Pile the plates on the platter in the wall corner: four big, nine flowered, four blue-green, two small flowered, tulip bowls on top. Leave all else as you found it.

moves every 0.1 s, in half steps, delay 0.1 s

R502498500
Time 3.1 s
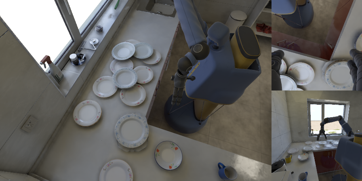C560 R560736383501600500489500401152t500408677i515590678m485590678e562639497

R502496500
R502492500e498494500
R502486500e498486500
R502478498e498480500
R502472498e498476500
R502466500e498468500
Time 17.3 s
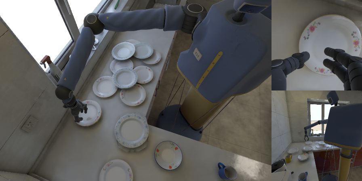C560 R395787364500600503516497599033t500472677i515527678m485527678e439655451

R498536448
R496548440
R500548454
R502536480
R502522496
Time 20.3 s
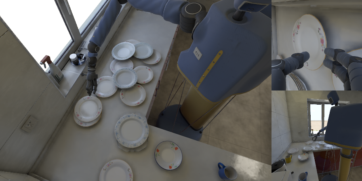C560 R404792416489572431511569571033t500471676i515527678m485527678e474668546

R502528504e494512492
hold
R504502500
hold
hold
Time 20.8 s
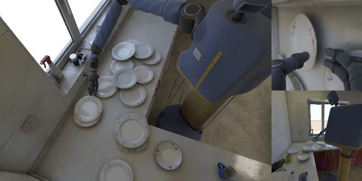C560 R404798418489568428511573567033t500471676i515527678m485527678e474670547

R496506466t500503500i500497500m500497500
R490514436t500504500i500496500m500496500
R490514434t500504500i500496500m500496500
R496508454t500504500i500496500m500496500
R500502480t500504500i500496500m500496500
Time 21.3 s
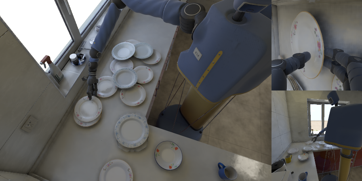C560 R402801407489568428511573567026t500475676i515523678m485523678e468674538

R504500498t500504500i500496500m500496500
R504500504t500504500i500501500m500501500
R502500502t500504500
R502502502t500504500
R502502502t500504500
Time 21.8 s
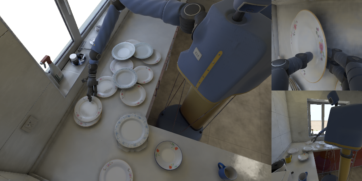C560 R402802406489568428511573567019t500480676i515522678m485522678e468675538

Rt500504500
Rt500504500
Rt500504500
R504496500t500504500
Rt500504500
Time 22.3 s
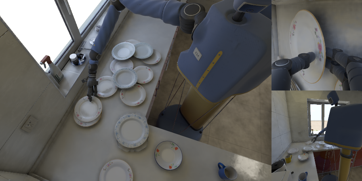C560 R402803407489568428511573567013t500487676i515523678m485523678e468675538

Rt500504500
Rt500502499i500497499m500498499
Rt500510495i500490497m500490497
Rt500518489i500483494m500483494
R502498500t500523487i500481493m500481493
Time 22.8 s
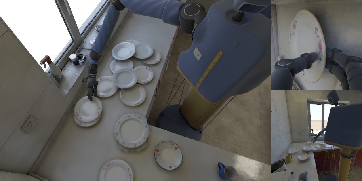C560 R402803406489568428511573567001t500494674i515517676m485517676e468675538

Ri500485494
Ri500485494m500485494
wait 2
R502498502
R504498504
R504492506492500502500
R504484508478500504500
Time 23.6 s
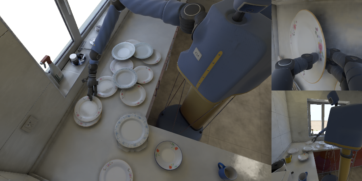C560 R402803407488567427510574567000t500494674i515516676m485516676e468675538

R502474510464500506500
R504466510456500508500
R506460512454500508500
R504456514452500508500
R506446514456500508500e516536506
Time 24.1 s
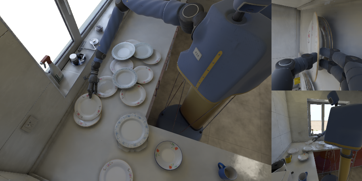C560 R403793409486534407505594534000t500494675i515515675m485515675e476684545

R508432516464500506500t500522487i500486495m500486495
R514416518478504504500
R526412522496508502500
R528420522508512500500
R528442516512512498500
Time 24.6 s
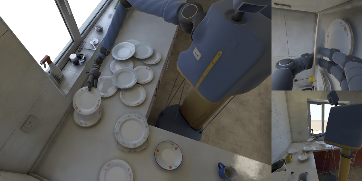C560 R406776415481522404504598521000t500493675i515515675m485515675e482680553

R522470510510508498500
hold
R500494500498498500500
R500494498496498500500
R504494498
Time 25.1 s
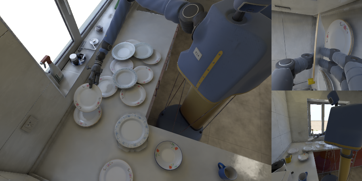C560 R409771417477528407507596528000t500493675i515515675m485515675e488672560

Rt500524485m500486495
B497502502
B489505508
B478510515
B467515521
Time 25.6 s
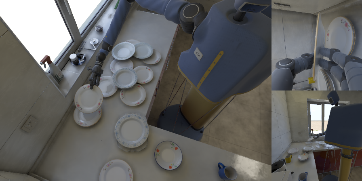C560 R413771412479528406506596527000t500493675i515515675m485515675e490672557

B458519527
B450522532
B445524535
B442526537
B441526538
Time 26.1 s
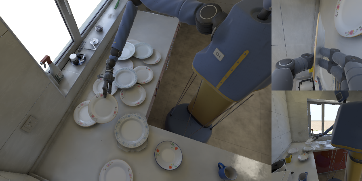C560 R442770393489528405503596528000t500493675i515515675m485515675e500672547

B442525538
B445524535
B451522531
B460518526
B470514520
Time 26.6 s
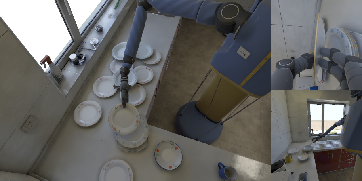C560 R480770372502528404499596528000t500493675i515515675m485515675e517673530

B480509513
Ri500487496 B491504505
hold
hold
hold
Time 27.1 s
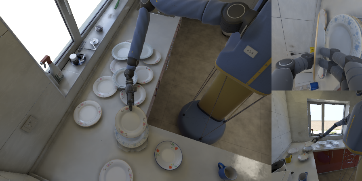C560 R485771369504528404499596528000t500493675i515515675m485515675e520673528

hold
hold
hold
R502496500496500500500
hold
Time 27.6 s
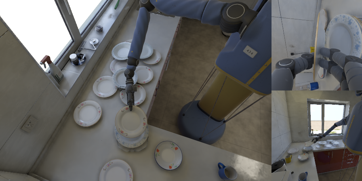C560 R486770369504528404499596528000t500493675i515515675m485515675e521672529

hold
R504508486
R506524472
R506542460
R506552456500500500500
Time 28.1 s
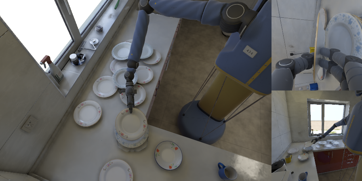C560 R486776364505527404499596527000t500493675i515515675m485515675e518677523

R504548470504500500500
R502538490508500502500
R504526502518502502500
R504514502528502502500
R504508500534500502500
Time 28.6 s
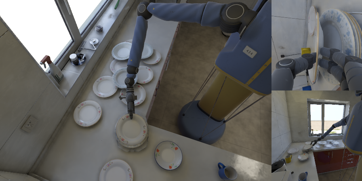C560 R486787360504537407498593537000t500495674i515516676m485515675e515680517

R504510500536500502500
R502510500536500502500
R504508498536500502500i500485494m500485495e480472468
R504508496536500502500e476476456
R502508496536500502500e478482456
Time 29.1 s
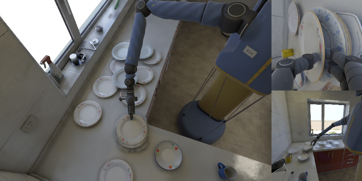C560 R486791360503565424497576565000t500496673i515517676m485517676e512673514

R502506498530500500500e480490456
R502502498520500500500t500520488i500483494m500483493
R502498500512500500500
hold
hold
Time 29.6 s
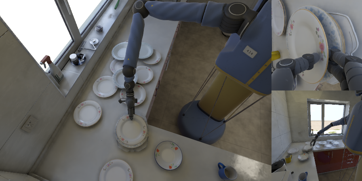C560 R486794360503578438497562578000t500497673i515518677m485518677e508669506

hold
hold
R504496498502500502500t500519489i500482492m500481492
R504496496512500502500t500510495i500490497m500490497
R504492490526500500500t500500499i500499500m500499500
R502490486536500502500t500499500i500501500m500501500
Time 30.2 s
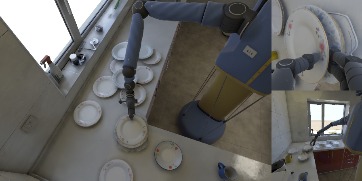C560 R486794359503583445496555583000t500496673i515519678m485519678e506668501

R504492486540500502500t500497500i500502499m500502499
R504496488540500502500t500496500i500503499m500502499
R504498488542500502500t500485502i500507499m500506499
R504500496542500502500t500471503i500516500m500516500
R504502506542500502500t500465502i500525499m500525499
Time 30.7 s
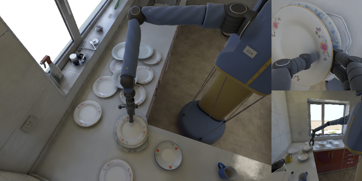C560 R486794357501597477496523597025t500481675i515528678m485528678e500663476

R502502518536500502500t500478502i500524499m500524499
R502500524524500502500t500491500i500518498m500519498
R502492528508500502500t500500501
R502470520490500500500i500495501m500497501
R502462512482500500500i500487501m500488501
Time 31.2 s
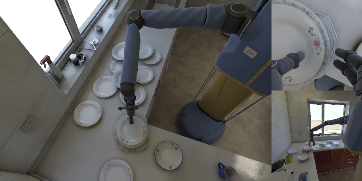C560 R486793363500599490495510599070t500460677i515552676m485553677e499661471

R502470508486500500500i500486502m500486502
R504484502492500500500m500490501
R504492496
hold
hold
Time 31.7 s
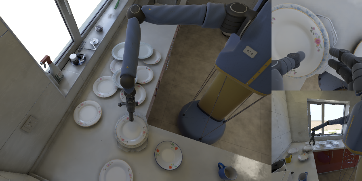C560 R486789363500598483495517598056t500460677i515539678m485539678e500660478

R502496502
hold
hold
R502496502
R502498504
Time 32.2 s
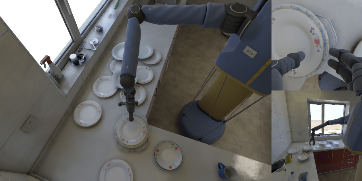C560 R486789364500598483495517598056t500460677i515538678m485539678e500660478

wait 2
R504496500
R502496500t500503500i500497500m500497500
R488496510496508500500t500506500i500489500m500489500
R470496522492518500500i500494500
R442496544484532500500t500506500i500494500m500494500e516506572
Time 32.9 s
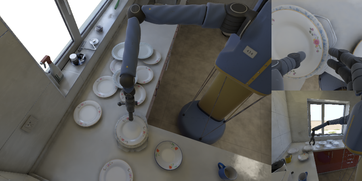C560 R485789365500598482498518598050t500463677i515535678m485535678e500660480

R416496560478544502500t500506500i500496500m500497500e524506594
R404496572474552506500t500505499i500495499m500496499
R402496574474554508500t500502500i500498500m500499500
R402496578474554512500t500501500
R402496578476554514500
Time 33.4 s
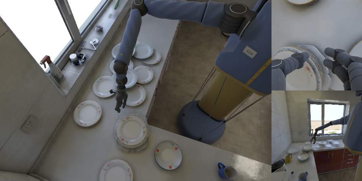C560 R459789382484592465539539584034t500471677i515528678m485527678e509663509

R404496582478554516500e532506568
R408496580480554520500e528504556
R428496566484544518500e522506542
R450496548488532514500e512508520
R472496526494518508500
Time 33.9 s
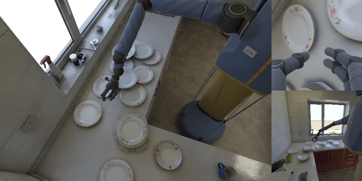C560 R437788400458582463562557554034t500471677i515528678m485528678e515664521

hold
hold
hold
hold
hold
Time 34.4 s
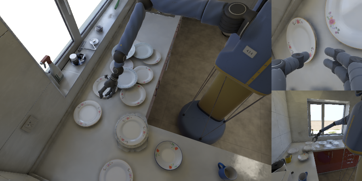C560 R433788404452580464564560548034t500471677i515528678m485528678e516664523

R504496498
hold
hold
hold
R498512496
R494532494
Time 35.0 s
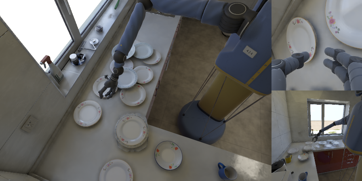C560 R433788404452580464564560548034t500471677i515528678m485528678e516664523

R490554492
R488566492
R490556492
R488536490
R458522466
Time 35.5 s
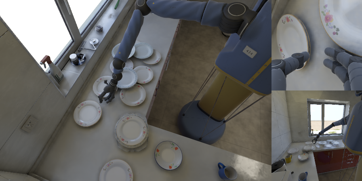C560 R429804401452580464564560548034t500471677i515528678m485528678e512671514

R420516440e464526404
R398510420
R394500416
R414498432
R438496454
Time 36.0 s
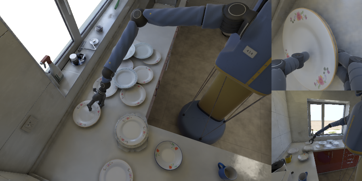C560 R406807384453580464565559548034t500471677i515527678m485528678e505676492

R466498476
R488498492
R500498498
hold
R502498498m500499500
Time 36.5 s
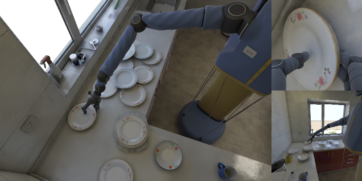C560 R399807379452580464564560548034t500471677i515528678m485528678e503678482

hold
Rt500505500m500500501
R504496500m500501500
R506494502t500505500m500501500
R508496504t500505500
R510498504t500505500
R510500504t500505500
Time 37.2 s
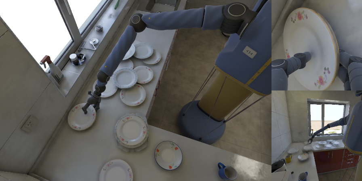C560 R400807379452580464564560548028t500477677i515527678m485528678e503678483

R510500504t500505500i500501500m500501500
R510498506t500505500
R510498506t500505500
R506496504498500502500t500505500m500502501
R504494502496500504500t500505500
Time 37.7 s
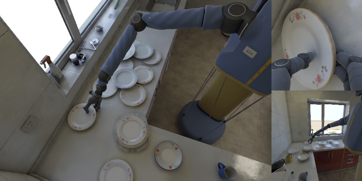C560 R401807380452580464564560548018t500485677i515525678m485526677e503678484

R504490502492500512500t500501499i500500501m500501500
R506484504488500520500t500506497i500494499m500495499
R506476504482500526500t500514493i500487496m500488497
R506468504478500528500t500522487i500479492m500480493e514514538
R506462504476500532500t500520488i500480492m500481493e514516532
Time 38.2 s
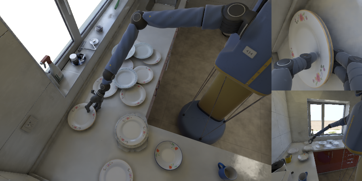C560 R402805381442570458556572542010t500492674i515524678m485525677e505680492

R508460502474500534500t500520489i500480493m500480493
R510458504474500534500m500482494
R508458504474498534500t500520489i500482494
R508456504474498534500i500483495m500484495
R510450506476500532500t500523486i500484494
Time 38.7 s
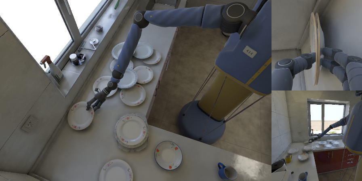C560 R403795382426537444530593522007t500492675i515521676m485521676e510687500

R518434508480500528500m500485495
R526418510482498524500t500525485i500483494m500484495
R546418502488492516500
R566426488492484510500e506478530
R584438476494476506500i500482494e506474530
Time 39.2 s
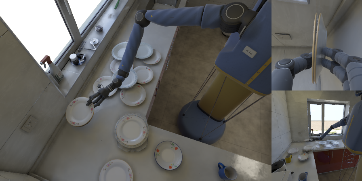C560 R411778383423517438513599511009t500491676i515522677m485522677e512683509

R596450466496472504500e506478526
R602458464496468504500
R604464466496468504500
R606470470496466504500
R608476472496466504500t500525485
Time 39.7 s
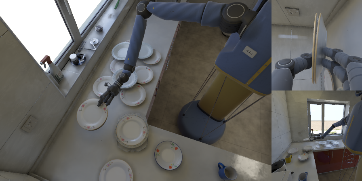C560 R437767374441516421509599513009t500491676i515522677m485523677e516676519

R610480472496466502500
R612486474496466502500
R612490476496464502500e502496504
R612498480496464502500e498496498
R612504482496466502500
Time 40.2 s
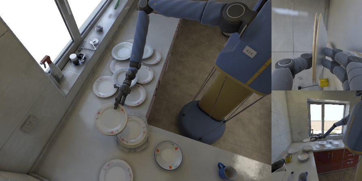C560 R467763367468516406505599515009t500491676i515522677m485523677e518673524

R606510484496468502500
R584508488496472500500t500525484
R556506492496480500500i500483495
R530502496
hold
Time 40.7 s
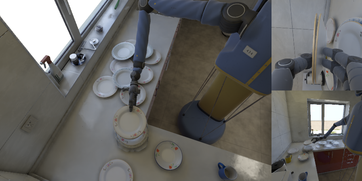C560 R488766364490515402502599515008t500492676i515522677m485523677e518673524

Ri500482494
R504494498
hold
hold
hold
Rt500525484
hold
Ri500483495
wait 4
Rt500526483
hold
